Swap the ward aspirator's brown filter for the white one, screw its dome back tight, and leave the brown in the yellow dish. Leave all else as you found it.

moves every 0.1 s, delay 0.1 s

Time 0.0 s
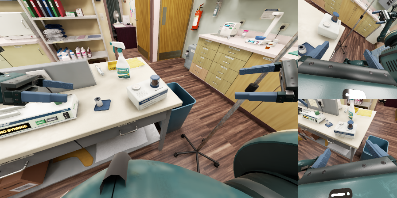C542 R569546318431546556554481582110e619583249 L440548311584541534548471417110e381583245

hold
Re498504505
Re494508514
Re490513521
Re488514524
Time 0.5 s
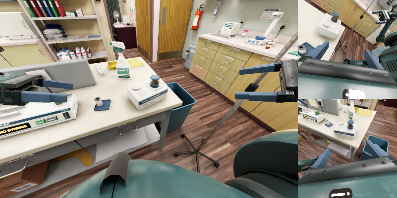C542 R569545318431546556554481582110e618584251 L440547311584541534548471417110e381583246

Re488513524
R500501500e487512524
R501501500e486511525
Re485509526
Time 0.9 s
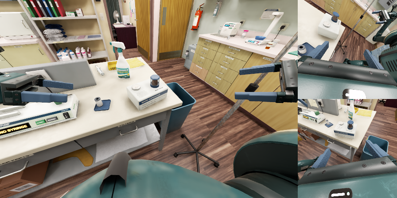C542 R568546318431546556554481582110e613590261 L440548311584541534548471417110e381583245

Re485508527
R497501503496502501478e487504525 L503502505500498501460
R493502507491505503500 L508505513500495502460
R487504513483510505500e508489507 L515510524500491505460
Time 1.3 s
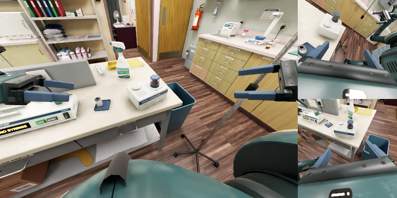C542 R568546319431547555555484582100e607593272 L441548312583542536550471418103e382583246

R480506520474516508500e518478504 L522516536500487507467
R475507525468521510500 L527519544501484509500
R473507527466525510500 L529520547501482509500
R473507527468526509500 L528518545501482509500
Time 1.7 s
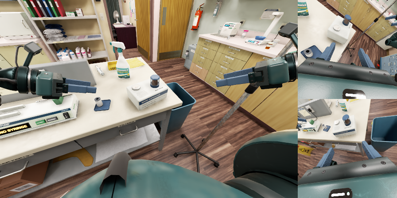C542 R558549329439563549575526560088e616579275 L452556330568551553570478432066e386581257

R474506525471525508500 L526517543501484508500
R476505522475523507500 L522515538501485508500
R483503516482518505500e515442502 L517512528501489506500
R489501511489513503500e509455499 L511507518500492504500
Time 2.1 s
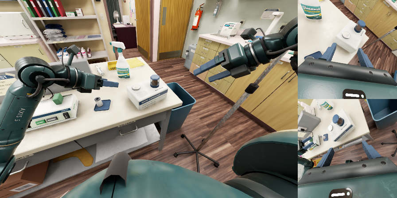C542 R549552337448574542585547524088e624559277 L460562344551557564583487446066e392580266

R492501508492510503500e503471502 L508506513500494502500
R494501508493510503500e497489510 L507505512500495502500
R493502508493509503500e490508521 L507506513500495503500
R492503508492509502500e486514527 L508505513501495503500
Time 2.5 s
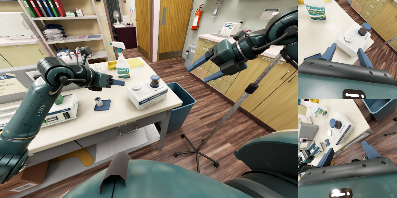C542 R546553341451578540586552504088e626546279 L464564350544558568588490453066e397580272

R491503508491509502500 L508506513500495503500
R486504514486517502500 L513509521500492504500
R478506522479527503500 L519513531500488506500
R473507527475534503500 L519513530501488506500
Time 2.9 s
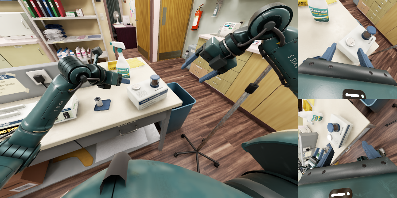C542 R541554346457583535582552478088e618552292 L468567358533560572592495462066e403579278

R472507527475537502500 L513509521501491504500
R472506525477539501500 L506504510
R472507526479539500500 L502502504500499501500
R472507527481540498500
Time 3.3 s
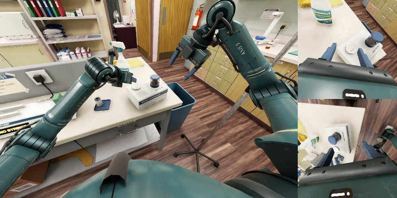C542 R529557357471593523555536424088e598553313 L473571365523561576596499472066e412578284

R472507526482540497500
R472506526484541496500
R472506526485541495500
R474506524487539494500e460468512
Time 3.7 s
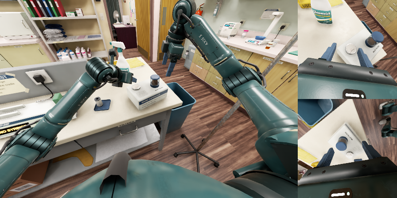C542 R517560368487599511504511401088e577548323 L473571365522562576596500472066e412577284

R477505521490535493500e464464507 Le502502499
R483503516494526495500e471470504
R489502511497517497500e481480501 L500500499
R496501506499508499500e492489500
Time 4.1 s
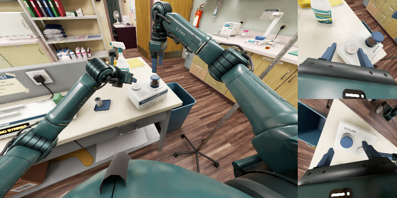C542 R509563375499600500461500408088e561535327 L473571365522561576596500472066e413578284

R499500502
hold
hold
hold
Re503494499
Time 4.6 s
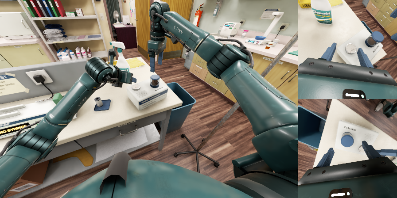C542 R508562376500600500457500410088e559532327 L473571365522562576596500472066e413578284

R499500500e504486498
Re505481497
Re505480496
Re504480496
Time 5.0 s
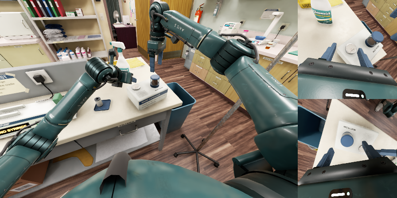C542 R508563376500600500457500410088e560528326 L473571365522561576596500472066e413578284

Re503481495
R499499500e501480494
Re499480494
Re498480494
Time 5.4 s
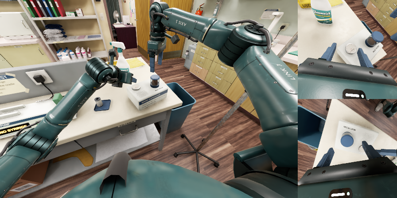C542 R508563376500600500457500410088e562520324 L473571365522562576596500472066e413578284

Re497481494
R499504500500501500496e496485495
R498514501500505500500
R497524502500509500500
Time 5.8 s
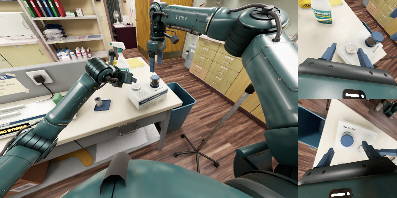C542 R508563377500600500456500410084e560512322 L473571365522561576596500472066e413578284

R498530503500512500500
R497531502500512500500e496500500
R497529501500511500500e487484494
R498526500500510500500e481477491
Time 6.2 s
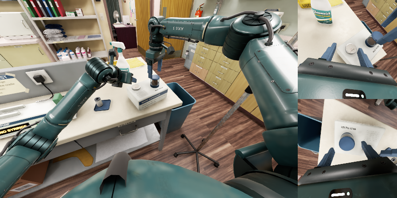C542 R507575377500600500443500418084e560514323 L473571365522562576596500472066e413578284

R499523500500509500500e479482492
R500522501500509501500e481488494
R500514501500506501500e487493496
R501506500
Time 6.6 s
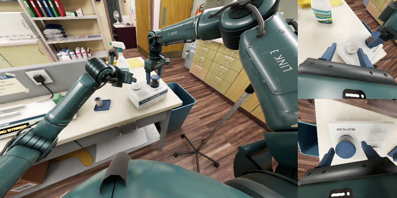C542 R507585377500600500432500426084e551507320 L473571365522562576596500472066e413578284

hold
R500500500
hold
R502502500
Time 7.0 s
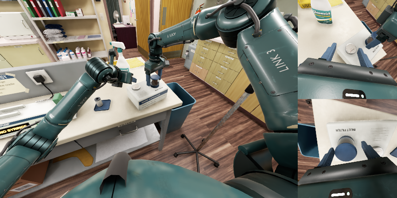C542 R507586377499600500431499428084e550506319 L473571365522561576596500472066e413578284

R504506500500500499494
R504506500
R501503500500500500500
R500500500500500500494
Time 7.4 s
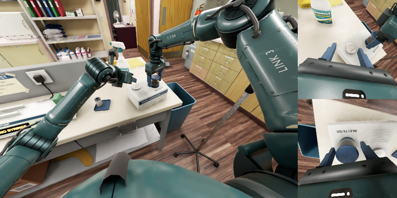C542 R509588377500600500431500428078e550507320 L473571365522562576596500472066e413578284

hold
R500500500500500500494
hold
R501500500500500500494
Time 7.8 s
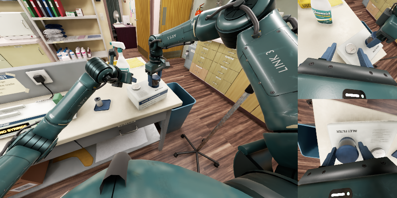C542 R509588377500600500431500428066e551507320 L473571365522561576596500472066e413578284

hold
R500500500500500500494
hold
R500500500500500500494
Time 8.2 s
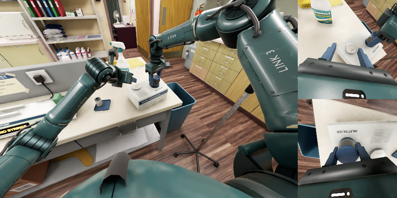C542 R509588377500600500431500428054e551507320 L473571365522561576596500472066e413578284

hold
R500500500500500500494
hold
R500500500500493500500e505503501
R500500500500485500500e511509504
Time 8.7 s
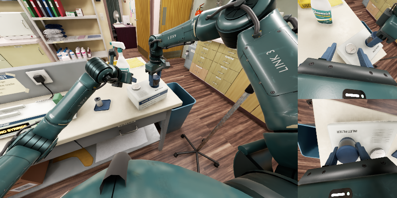C542 R509588377500600500431500427054e551507320 L473571365522561576596500472066e413578284

R501500500500473500500e517516507
R501499501501463500500e517516507
R501499501501453500500e516518507
R501499501501446500500 L500500500
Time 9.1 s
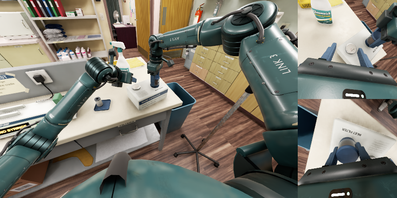C542 R508588377500600500467500406053e556512322 L473571365522561576596500472066e413578284

R501499501501441500500
R502499501501440500500
R502499501501440500500
R502499501501440500500
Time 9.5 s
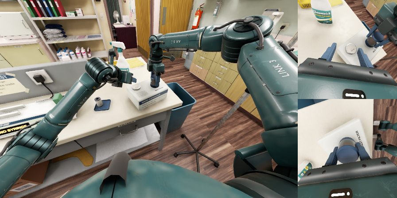C542 R508588377500600499548499412053e560517324 L473571365522561576596500472066e413578284

R502499501501440500500
R502499501501441500500
R502499501501441500500
R502499501501440500500
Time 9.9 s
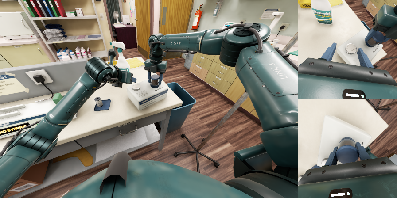C542 R508588377500600499599500489053e561521325 L473571365522561576596500472066e413578284

R502499501501440500500
R502499501501440500500e504502500
R502499501501440501500
R502499501501440501500
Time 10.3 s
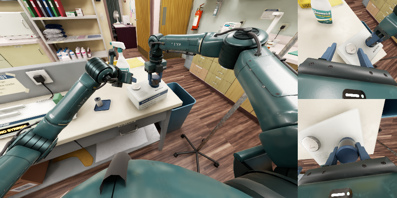C542 R508588377500600499580500560053e562522325 L473571365522561576596500472066e413578284

R502499501501440501500
R502499501501441501500
R503499501500441500500
R503499501500440500500e503501499
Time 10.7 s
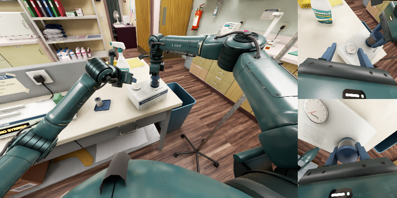C542 R508588377500600500508500600053e563525325 L473571365522561576596500472066e413578284

R503499501500440500500
R503499501500440500500
R503499501500441500500
R503499501500440500500
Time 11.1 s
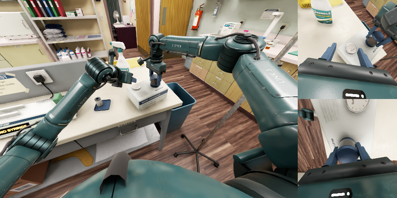C542 R508587377500600500430500571053e563526325 L473571365522561576596500472066e413578284

R503499501500440500500
R503499501500440500500
R503499501500441500500e501500500
R503499501500442500500
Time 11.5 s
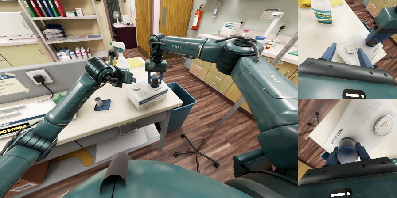C542 R508587377500600500400500493053e564528326 L473571365522561576596500472066e413578284

R503499501500456500500
R503499501500473500500
R503499501501484500500
R503499501501488500500
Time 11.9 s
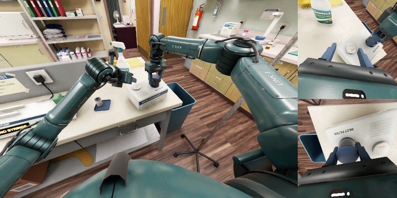C542 R508587377500600500419499442053e564528326 L473571365522561576596500472066e413578284

R502500500500489500500e502508501
R503500501500491500500e502527503
R504500501
hold
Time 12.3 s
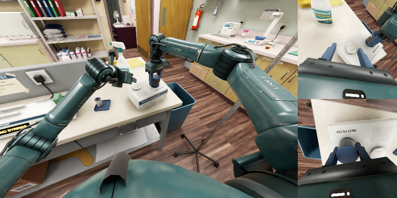C542 R508587377499600500428499430053e564533326 L473571365522561576596500472066e413578284

hold
hold
R504500501501501499511
hold
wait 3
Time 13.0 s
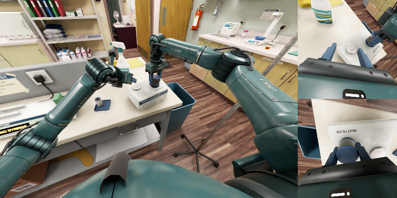C542 R508587377499600500429499430053e564536327 L473571365522561576596500472066e413578284

hold
R500500500500500500500
hold
R499500499500503500500
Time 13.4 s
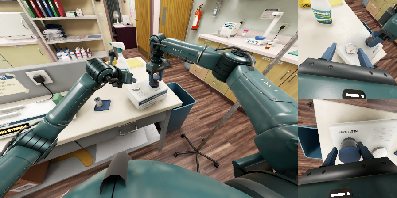C542 R509587377500600500428500430065e565536327 L473571365522561576596500472066e413578284

R499500499500520500500
R500500500500538500500
R500500500500551500500
R500500500500557500500
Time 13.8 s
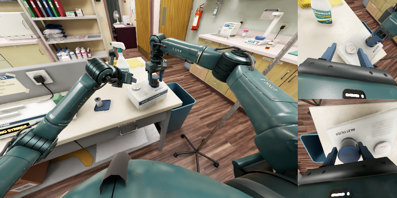C542 R509587377500600500412500452064e565536327 L473571365522561576596500472066e413578284

R499500500500560501500
R499500500500561501500
R500500500500561500500
R500500500500561500500
